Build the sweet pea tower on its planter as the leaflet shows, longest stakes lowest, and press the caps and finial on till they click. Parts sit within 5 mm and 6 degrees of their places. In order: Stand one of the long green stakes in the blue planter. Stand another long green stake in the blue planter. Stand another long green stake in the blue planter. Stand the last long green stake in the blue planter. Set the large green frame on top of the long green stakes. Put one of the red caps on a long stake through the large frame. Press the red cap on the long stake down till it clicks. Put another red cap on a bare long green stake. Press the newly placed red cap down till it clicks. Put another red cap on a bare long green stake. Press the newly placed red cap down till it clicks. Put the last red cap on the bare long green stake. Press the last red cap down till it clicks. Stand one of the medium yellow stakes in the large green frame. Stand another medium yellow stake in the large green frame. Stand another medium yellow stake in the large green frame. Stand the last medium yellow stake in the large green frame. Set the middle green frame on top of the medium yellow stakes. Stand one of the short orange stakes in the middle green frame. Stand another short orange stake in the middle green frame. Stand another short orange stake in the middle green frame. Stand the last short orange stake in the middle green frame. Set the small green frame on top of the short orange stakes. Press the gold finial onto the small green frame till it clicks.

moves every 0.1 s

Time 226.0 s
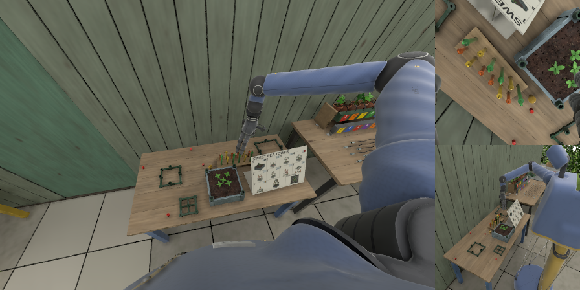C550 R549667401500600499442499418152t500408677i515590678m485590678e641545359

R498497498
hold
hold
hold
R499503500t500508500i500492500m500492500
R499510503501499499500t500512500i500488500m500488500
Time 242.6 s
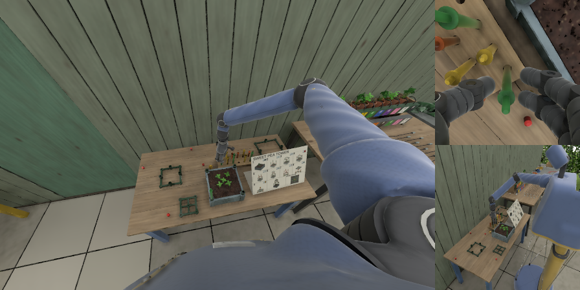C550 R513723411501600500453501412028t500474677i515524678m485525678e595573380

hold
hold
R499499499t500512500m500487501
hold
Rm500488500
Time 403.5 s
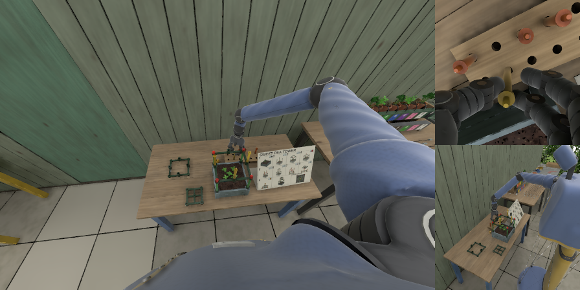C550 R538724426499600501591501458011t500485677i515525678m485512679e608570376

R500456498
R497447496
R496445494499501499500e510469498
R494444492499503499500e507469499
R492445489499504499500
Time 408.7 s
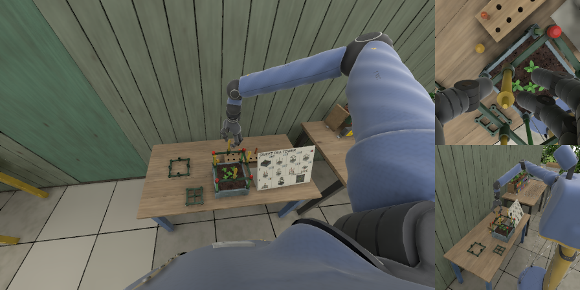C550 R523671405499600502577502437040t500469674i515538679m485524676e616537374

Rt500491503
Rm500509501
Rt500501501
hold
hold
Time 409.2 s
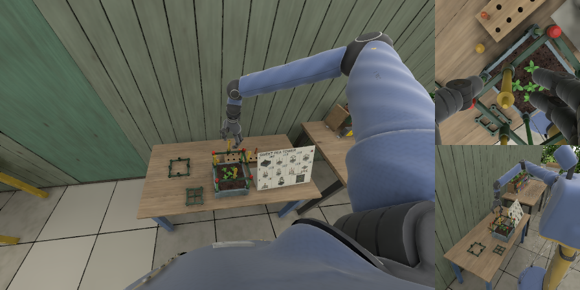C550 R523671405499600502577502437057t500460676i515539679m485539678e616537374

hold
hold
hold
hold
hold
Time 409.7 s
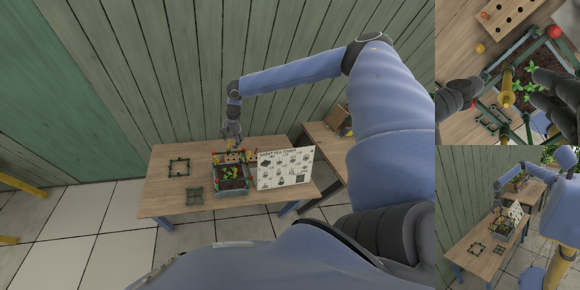C550 R523671405499600502577502437057t500460676i515539679m485539678e616537374

R499491498t500497500i500503499m500503500
R498482498500501500500t500488500i500512499m500512500
R493472499500502500500t500480500i500520500m500520500
R486466499500503499500t500475500i500525500m500525500
R475471499500505499500t500476500i500527500m500527500
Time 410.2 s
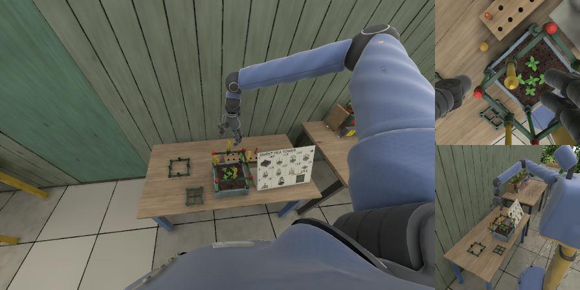C550 R520661405500600502575502434093t500441677i515557679m485557679e615532374

R465481500500507500500t500475500i500527499m500527499e473491510
R460494501500509500500t500475500i500520501m500520501
R457504501499509500500t500481499i500513500m500513500
R454513501499510500500t500492500i500509500m500509500
R451518501500511500500t500498500m500505499
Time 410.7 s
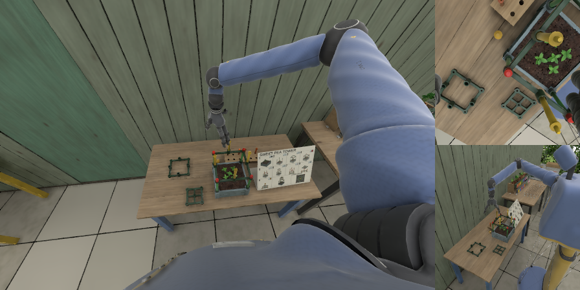C550 R499659406500600501563500423152t500408677i515588679m485588679e596532381

R451524501501511500500e453519513
R453528500501510500500
R457532500501509500500
R461536500501508500500
R463539500500508500500
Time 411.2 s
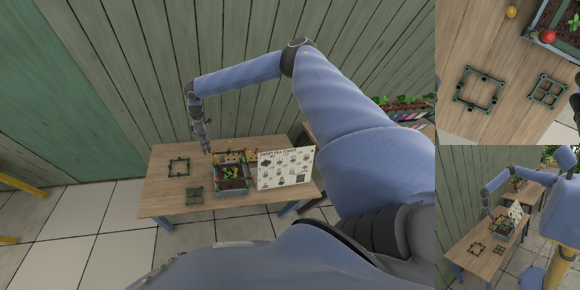C550 R474676407501600500548500412152t500408677i515591678m485591678e570545387

R463539501501508501500
R463540501501508501500
R463540500501508500500e458533497
R463539500501508500500e456532495
R463539500501508501500e458533493
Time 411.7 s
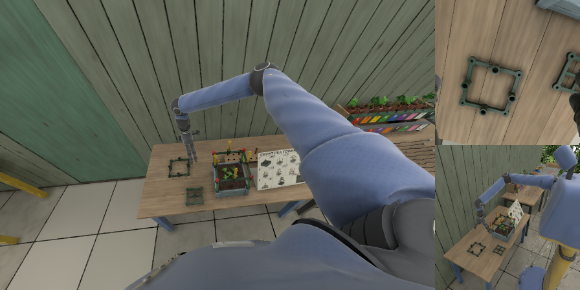C550 R456697408502600500535499406152t500408677i515591678m485591678e546563386

R463540500501508501500
R464539501501508500500
R464540501501508500500
R464540501501508500500
R467537501502507500500
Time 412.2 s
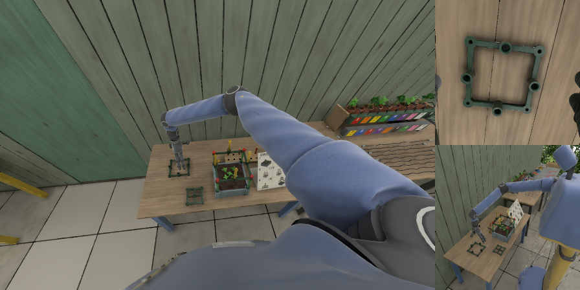C550 R436719409502600499519498402152t500408677i515591678m485591678e521582378

R472534500502506501500
R483526500501504501500
R494517500
R499508500
hold
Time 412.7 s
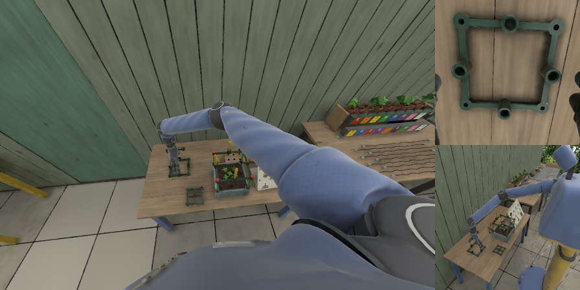C550 R426735410502600499511499401152t500408677i515591678m485591678e510593371

R500498500501500500500
hold
Rt500491495i500509495m500509496
R500499499t500487493i500512494m500513494
Rt500489494m500511495
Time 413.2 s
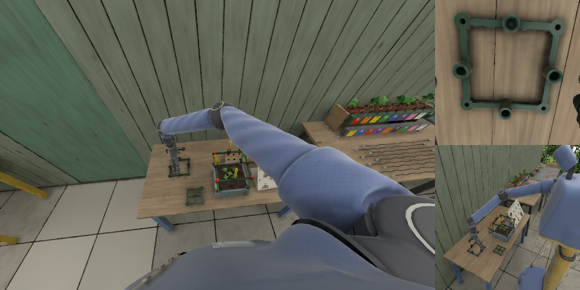C550 R425735410502600500511500401152t500401673i515597675m485598675e510593371

Ri500506497
hold
hold
hold
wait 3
R500505499501500500500
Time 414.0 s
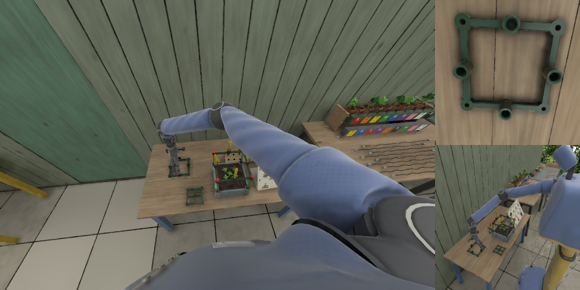C550 R425735410501600500511500401152t500395670i515603672m485603672e510593371

R499513499
R499522499501500501500
R499526499
R500523498
R499515498
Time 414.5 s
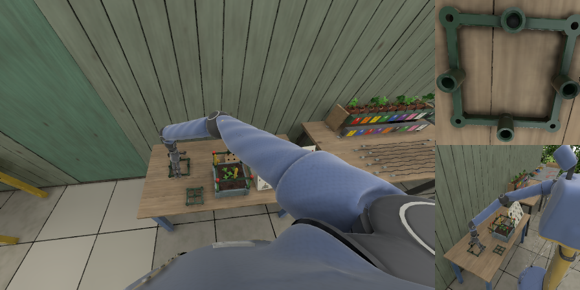C550 R425747410501600501511500401152t500395670i515603672m485603672e506601366

R500507499
hold
hold
hold
Rt500514506i500484506m500484506
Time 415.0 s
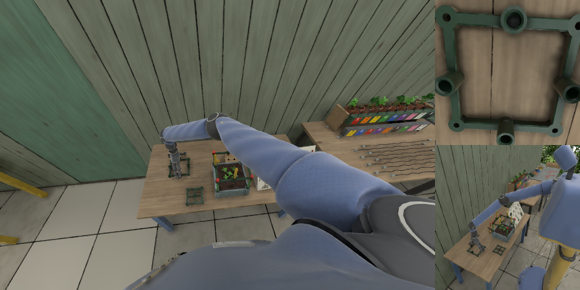C550 R425749410501600501511501401152t500396670i515603672m485603673e505602365

Rt500515508i500485507m500485507
Rt500520509i500483507m500483507
Rt500506503i500494502m500496502
Rt500514505i500488504m500490503
Rt500523508i500481506m500483505
Rt500529509i500478507m500480506
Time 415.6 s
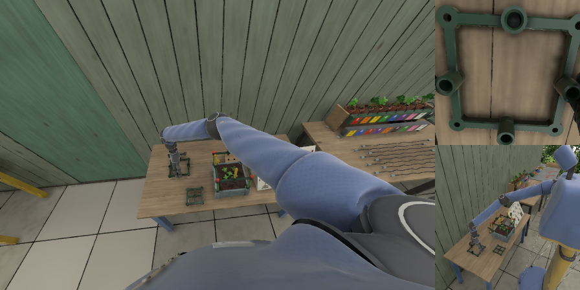C550 R425748410500600501511501401152t500406675i515592677m485589678e505602365

hold
Ri500478507m500483505
Rt500527508i500477507
hold
R500499499
R501493499
R502485498
R507472497499498500500
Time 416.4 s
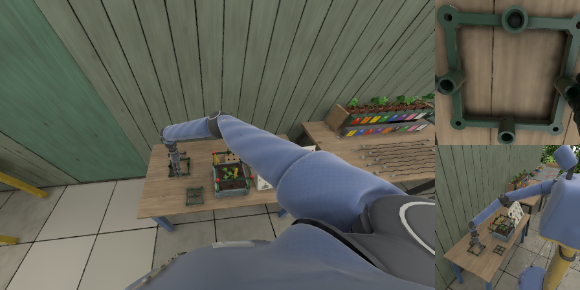C550 R426747410501600502511501401152t500407676i515592677m485589678e508600367

R513461494499497500500e523472520
R521455493500496499500
R525453491500494499500
R527453490499494500500
R526454491499494500500
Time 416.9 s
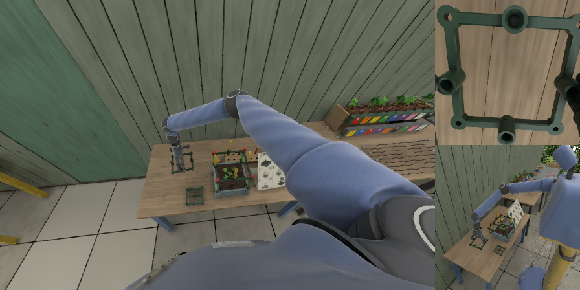C550 R437723406500600502520502402152t500407676i515592677m485589678e528582380

R526454491498494499500
R526454490498494499500
R526454490499494499500e532467509
R526453490499494499500e529465508
R526453490499494499500e529468506
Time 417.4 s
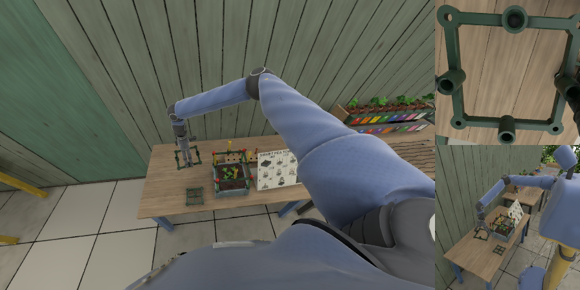C550 R450701402500600502530502405152t500407676i515592677m485589678e547564386

R527454490499494499500t500526508i500476507m500484505e531471504
R526453491499494500500e530468503
R526454491499494499500
R526454491499494499500
R526454490499494499500
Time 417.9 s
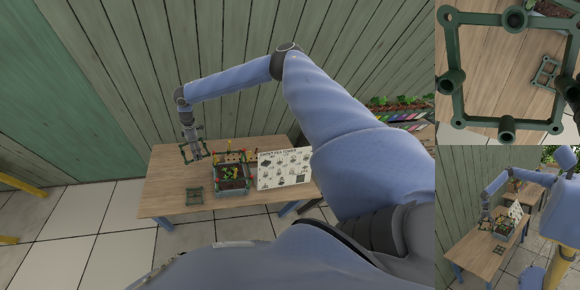C550 R466673397500600502542502409152t500407676i515592677m485589678e565545387

R528456489499494499500
R531458489499493499500
R535463487499492500500e538474492
R540469486499491500500e541475490
R545478484499490499500e540467487
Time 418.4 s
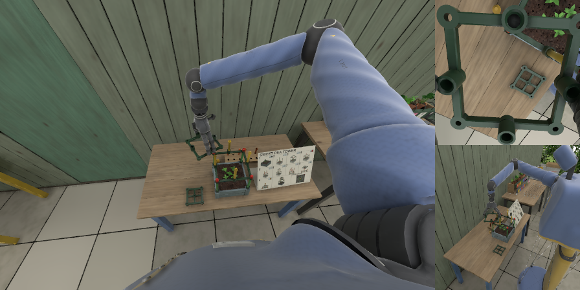C550 R485652391500600502555502416152t500407676i515592677m485589678e586530383

R548487483499489499500i500475507e541472485
R548494483499489499500e546489485
R549499483499489499500e549499484
R548503484500489499500e548502483
R545504484500490499500e543506483
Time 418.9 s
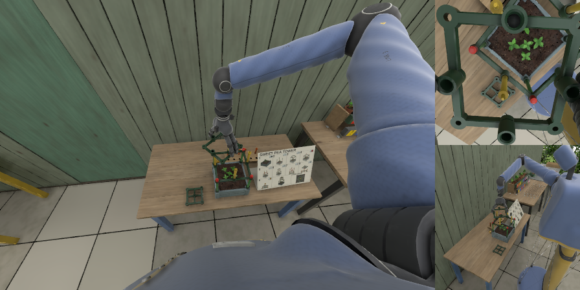C550 R512650382500600502571501430152t500406676i515591677m485589678e611523374

R535504487499492499500e536504485
R525505490499494499500
R514507494500497499500
R506509497
R502506498
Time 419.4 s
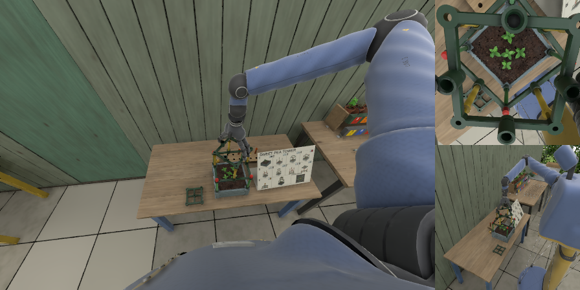C550 R524654378500600501578501437152t500406676i515591677m485589678e622526370

hold
hold
hold
hold
Rt500525508i500474508m500485505
R498500499500500501500
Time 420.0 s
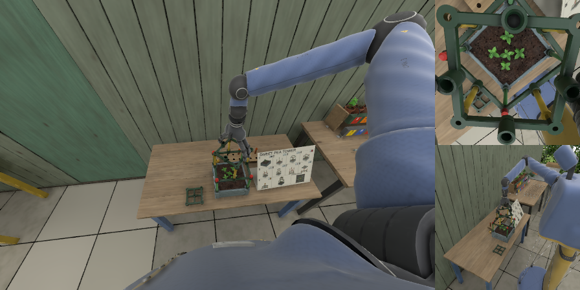C550 R525655378500600501578500437152t500406676i515591677m485589678e622526369

R498501500499499502500
R498501500
R498500499500500502500
R498501499
R499502499
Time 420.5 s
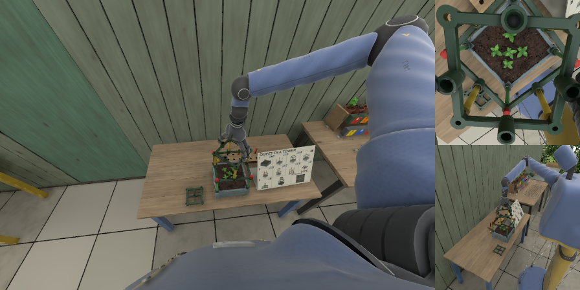C550 R524657378497600500578502437152t500406676i515591677m485588679e625528368

R498503499
R498503499
R499503499
R500503498
R500503498
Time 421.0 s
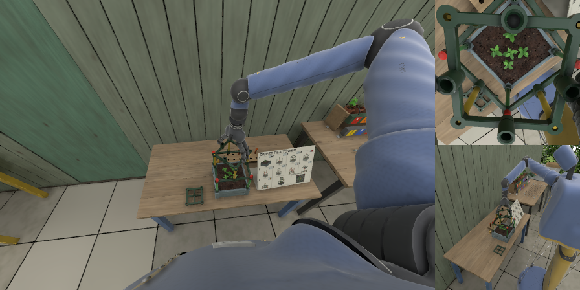C550 R524659378497600500578502437152t500406676i515591677m485588679e624530369

R499502498
hold
R499500499
hold
hold
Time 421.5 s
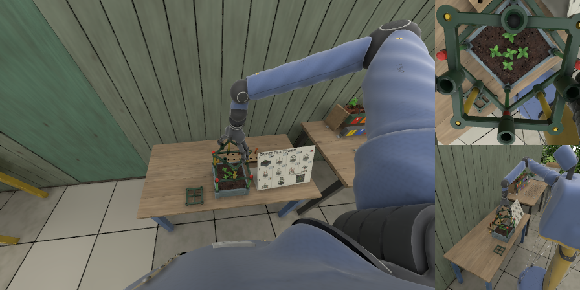C550 R524660379498600500578502437152t500406676i515591677m485588679e624530369

Rt500494497i500508497m500508497
Rt500484491i500515493m500515493
Rt500482488i500515492m500515492
Rt500485490i500513492m500515492
Rt500498498i500503498m500506497
Rt500504504i500498502m500500501
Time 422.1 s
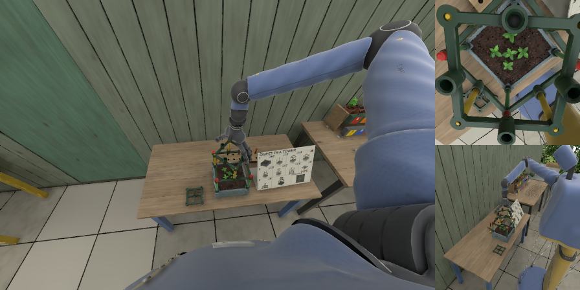C550 R524660378497600500578502437152t500388664i515608669m485607670e624530369

Rt500507505i500495503
Rm500497502
Rt500503502
hold
hold
R499494498
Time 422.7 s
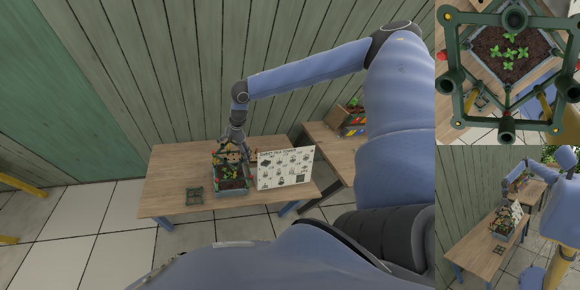C550 R524660378497600500578502437152t500395670i515603672m485604672e624530369

R499488498
R499481499e501489497
R499476499499500499500
R498479498
R498486498
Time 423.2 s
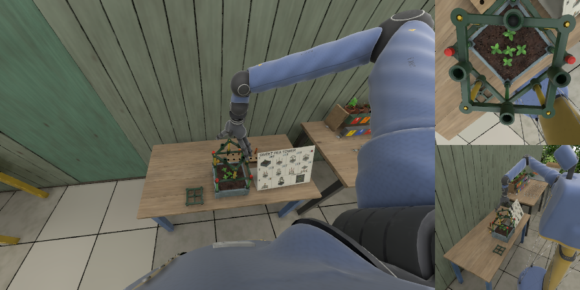C550 R524651378498600499578501437152t500395670i515603672m485604672e625525368

R499492499
hold
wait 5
R499499498
hold
hold
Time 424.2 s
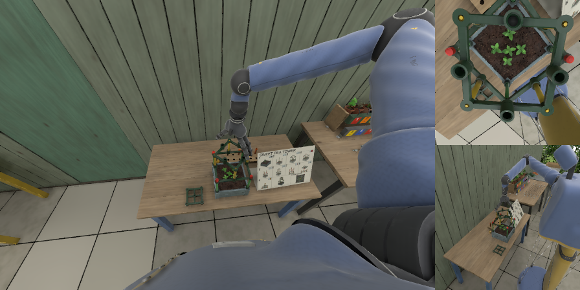C550 R524650378498600499578501437152t500395670i515603672m485604672e625524368

R499492500t500514506i500483507m500483506
R499486502500501500500t500525507i500475507m500475506
R499484510500502500500t500522505i500478505
R499486519500503500500t500513501i500486501m500486501
R500491529501504499500t500506500i500489500m500488500e498494500
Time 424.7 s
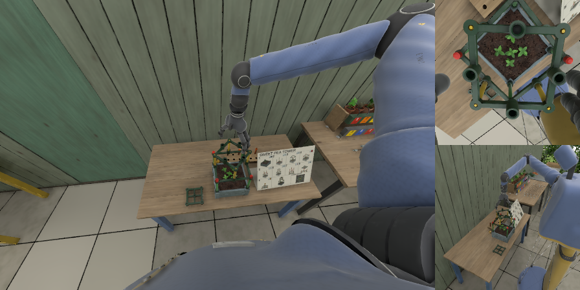C550 R524645383498600499576501435136t500420677i515578678m485578678e625522367

R501496536501505499500t500504500i500489500m500489500
R501498543500506499500t500503500i500489500m500489500
R501501548500506499500t500504500i500489500m500488500
R501507548501507499500t500507500i500489500m500488500e488506508
R501513546502507499500t500510500i500488500m500488500e486508509
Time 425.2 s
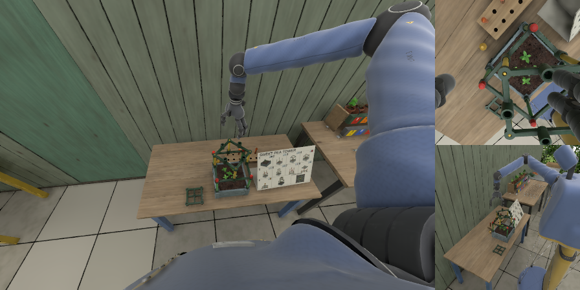C550 R525645408499600499568500427112t500427677i515561678m485560678e619521370

R502522542502506499500t500511500i500488500m500488500e486515510
R501532536501505500500t500510500i500488500m500488500e485522511
R500539530501504500500t500510500i500488500m500488500e485525511
R501543524502503499500t500510500i500488500m500488500e483526511
R500546519502503500500t500510500i500488500m500488500
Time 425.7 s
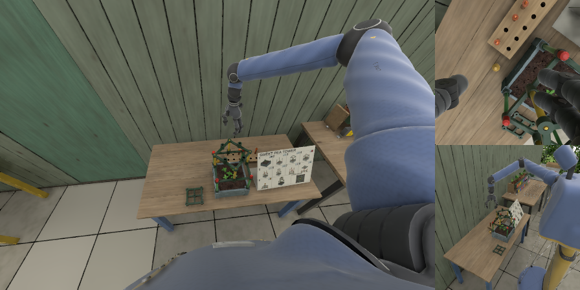C550 R526664428500600499561499421078t500442677i515544678m485543678e609532376

R500547516502503500500t500509500i500488500m500488500
R500548514502502500500t500511500i500488500m500488500
R499548511502502500500t500511500i500488500m500489500
R500549508t500512500i500494500m500495500e485532506
R499550506501501500500t500512500i500495500m500496500e483532505
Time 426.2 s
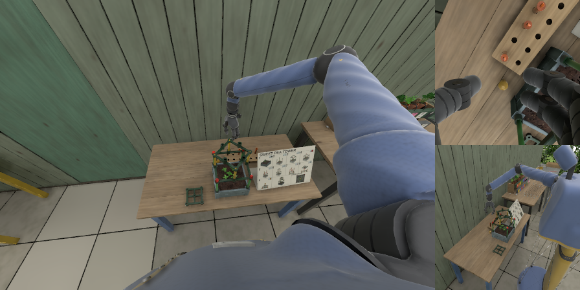C550 R527691436501600500558500419046t500458677i515527678m485527678e601548380

R499550503t500513500e484535504
R499548501t500505500i500499500m500499500e486534502
R500543499t500509497i500493498m500492498e486531502
R499539497t500504500i500499500m500499500
R499527498t500508498i500495499m500495499
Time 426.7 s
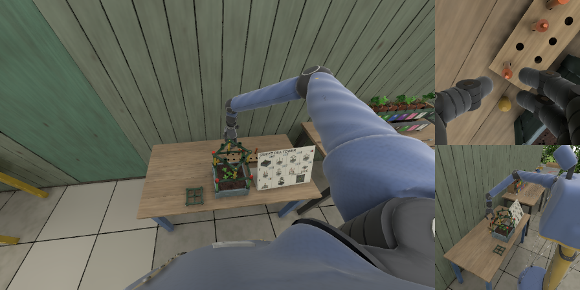C550 R527717437501600500558500418027t500472676i515522677m485521677e593565381

R500517498t500514496i500491497m500491497
R499507498t500500501i500503500m500503500
Rt500496502i500505501
hold
Rm500503501
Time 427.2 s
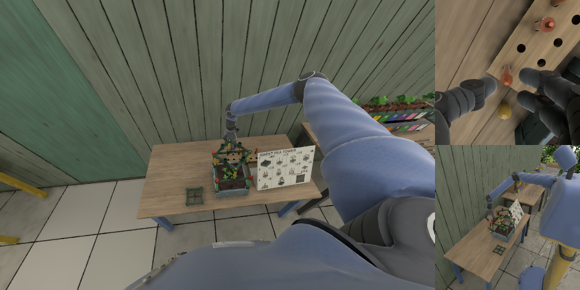C550 R527722437500600501558500418026t500475676i515523678m485523677e593568381

R499500499
R499505499
R499512499
R500521499
R499526499
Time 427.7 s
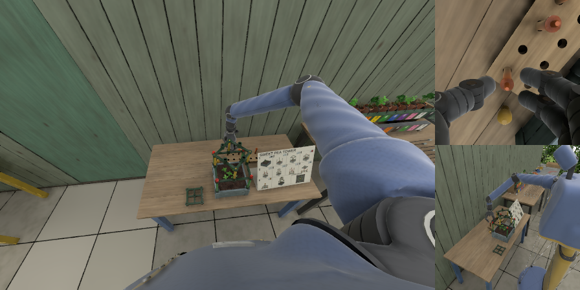C550 R527728437501600500558500418028t500474677i515524678m485524678e590572381

R499522500
R500515499
R500506498
hold
R499498499
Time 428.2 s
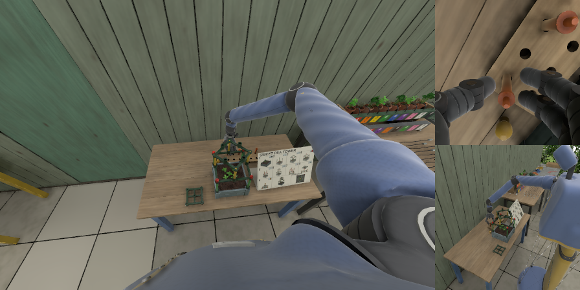C550 R527736437501600501558500418028t500474677i515524678m485524678e588578381

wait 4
R500498499
hold
hold
hold
Rt500512500m500487500
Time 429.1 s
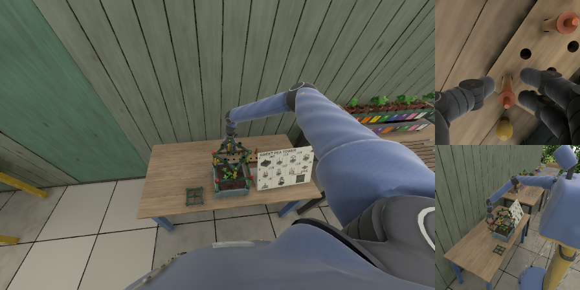C550 R527736438500600501558500418027t500474677i515524678m485524678e588578381

hold
Rm500488500
hold
Rt500503499m500493499
Rt500505499m500490498
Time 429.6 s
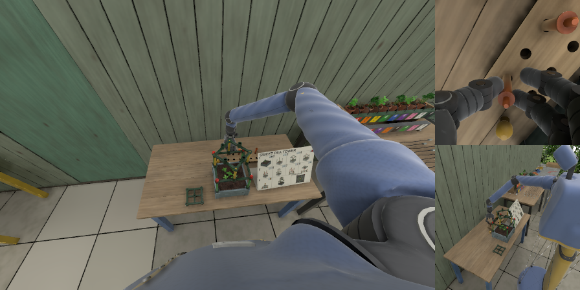C550 R527736438500600501558500418012t500484677i515524678m485513679e588578381

Rt500507498m500488497
Rt500508497m500487495
Rt500510496m500486494
Rt500511495m500485492
hold
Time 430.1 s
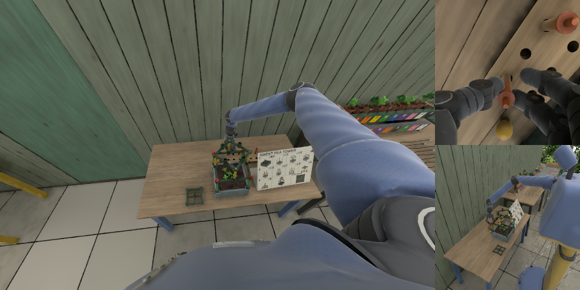C550 R527736438500600501558500418010t500485677i515524678m485512679e588578381

hold
R499491499
R499482499
R500469499
R500458498e510474502
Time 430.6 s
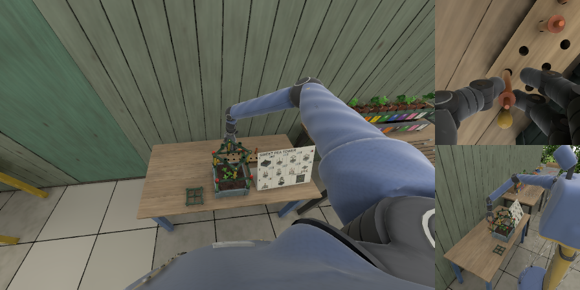C550 R527726437500600501558501418010t500486677i515524678m485512679e591573381

R499450497e511470502
R498447494e513469500
R499446492e515469498
R499447490e514469497
R498447488
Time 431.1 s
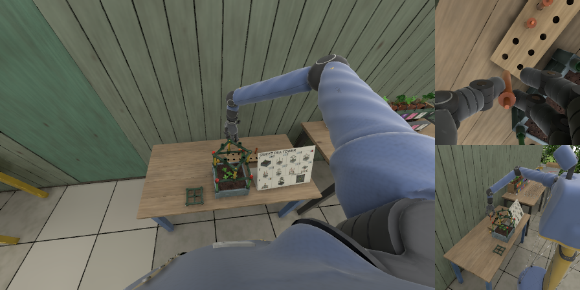C550 R526698434500600502558501418010t500486677i515524678m485512679e600554380

R496448486
R496448484
R497449482
R497449481e511471494
R496448481
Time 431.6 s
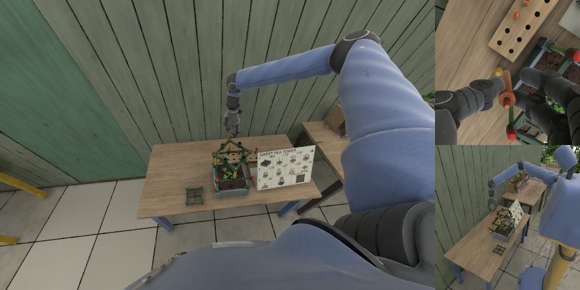C550 R525670425500600502558501418010t500486677i515524678m485512679e609537377

R496449481
R496449480
R496451477e509475492
R495453473e510474491
R494459466
